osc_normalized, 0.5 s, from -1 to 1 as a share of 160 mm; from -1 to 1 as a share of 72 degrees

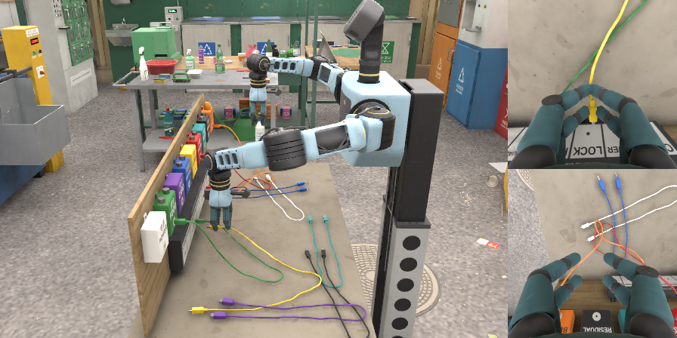R 402 -326 1117, 1 0 -100, -1 100 0, 31, tips 19 -24 131, 19 23 131, -19 23 131, -19 -24 131. L 497 162 930, 0 1 -100, 5 100 1, 0, tips 18 2 130, 19 -7 131, -19 -10 130, -19 12 130. Base. Camera 333 1379 1657, 5 -91 -40, -100 -5 -1

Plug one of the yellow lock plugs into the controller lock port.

[0.001, -0.002, -0.001, 0.000, 0.000, 0.000, 0.44, 0.000, 0.000, 0.000, 0.000, 0.000, 0.000, 0.000, 0.000, 0.000, 0.000, 0.000, 0.000, 0.130, -0.036, -0.066, 0.000, 0.000, 0.000, 1.00, 0.000, 0.000, 0.000, 0.000, 0.000, 0.000, 0.000, 0.000, 0.000, 0.000, 0.000, 0.000, 0.000, 0.000, 0.000]
